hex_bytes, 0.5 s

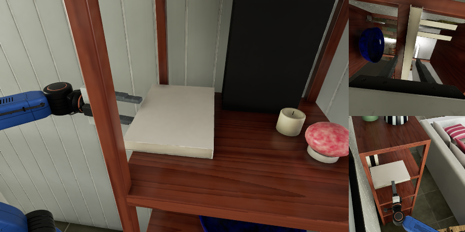R -109 343 542, 96 0 -29, 0 -100 -1, 64. Camera 1500, -1 55 83, 100 1 0

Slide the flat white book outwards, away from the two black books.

80480383080C8027F87F6
